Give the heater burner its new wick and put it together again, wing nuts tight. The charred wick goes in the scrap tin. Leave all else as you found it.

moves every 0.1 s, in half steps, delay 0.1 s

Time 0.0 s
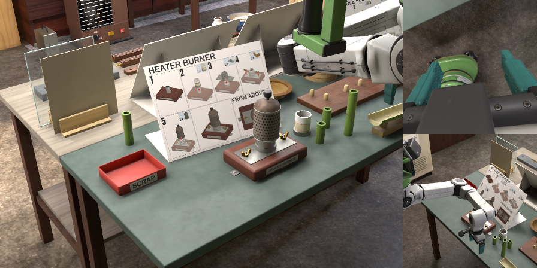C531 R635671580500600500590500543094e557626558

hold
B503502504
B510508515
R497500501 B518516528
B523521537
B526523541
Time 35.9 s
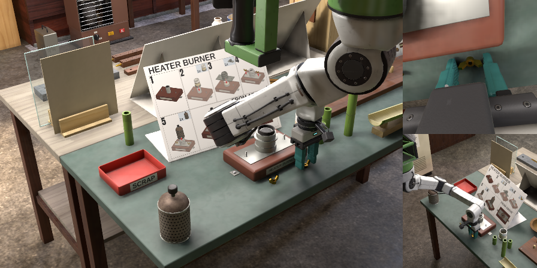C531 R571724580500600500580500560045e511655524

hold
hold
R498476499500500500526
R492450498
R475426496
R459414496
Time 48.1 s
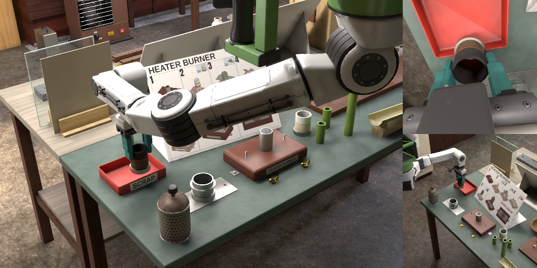C531 R449700564500600500580500560050e484630490

R476516528
R484532516
R493544508e508510523
R499546502
R500542500
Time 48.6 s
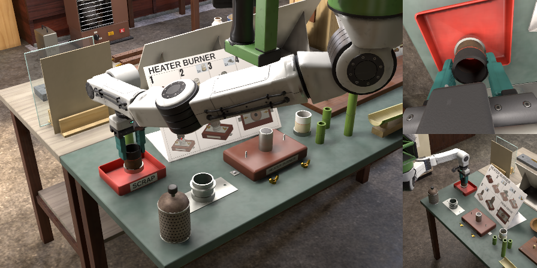C531 R444706570500600500580500560050e486630501

R501530498
R500516500500500500515
hold
hold
hold
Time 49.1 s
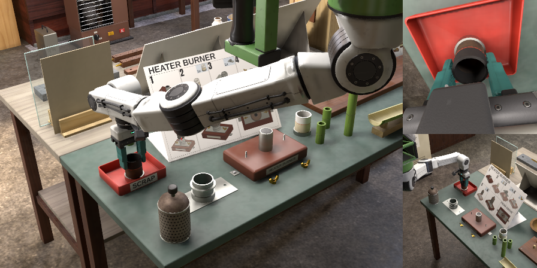C531 R444713570500600500580500560050e487633504

R501500498
hold
hold
hold
R502476501
R507454504
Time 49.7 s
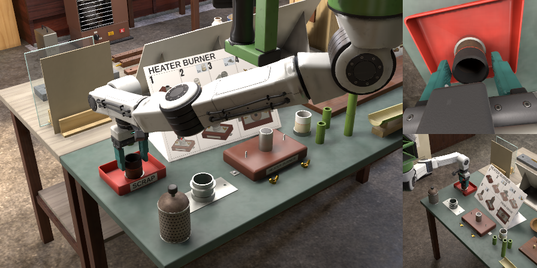C531 R444713570500600500580500560065e487633503

R515438506
R527434510
R539434517e488476484
R554442522e490476490
R569452528e495486497
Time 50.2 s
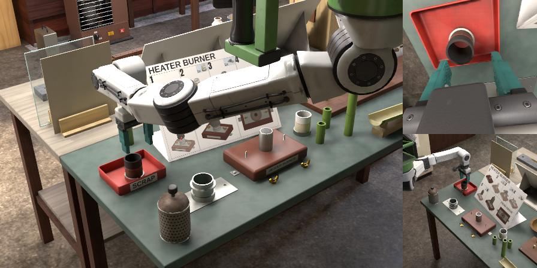C531 R449698573500600500580500560065e484628498

R579462534e499492502
R592470541e501496514
R600476543e505500521
R603484545e509506530
R606492544e511508538
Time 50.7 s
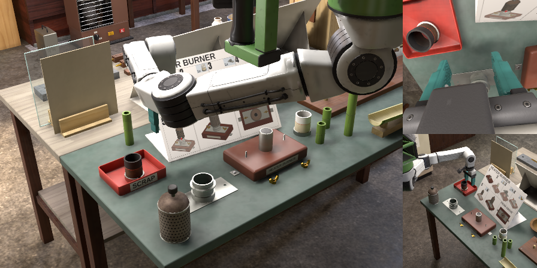C531 R471688582500600500580500560065e484626500

R608498545e514510542
R608500545e517510548
R605504546e521512553
R605506546e526512557
R606510544e529512559
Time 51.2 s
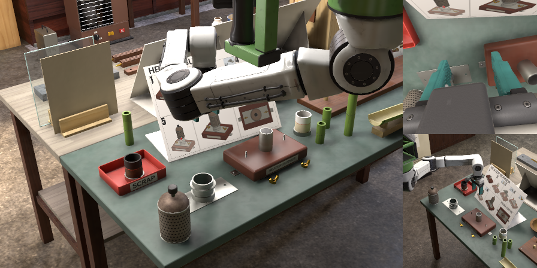C531 R500688594500600500580500560065e488628512

R606510544e533512561
R605512546e538512564
R605514546e544512565
R606514544e547510564
R606516544e553512565
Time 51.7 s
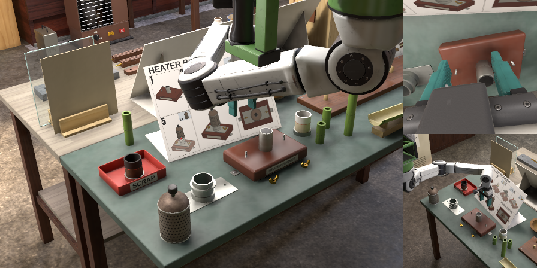C531 R525691605500600500580500560065e498631529

R605516546e558508566
R603518545e562506566
R604520543e567506561
R604520543e572506560
R601518544e576502557
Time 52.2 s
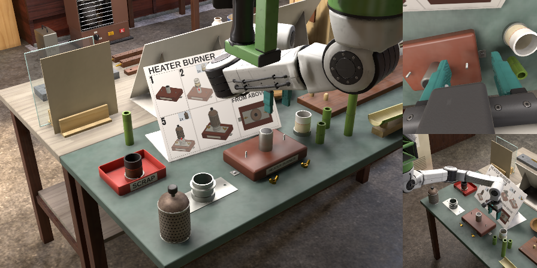C531 R556696618500600499580500560065e514633547

R594518540e577500551
R574514531
R552510522
R526504512
hold
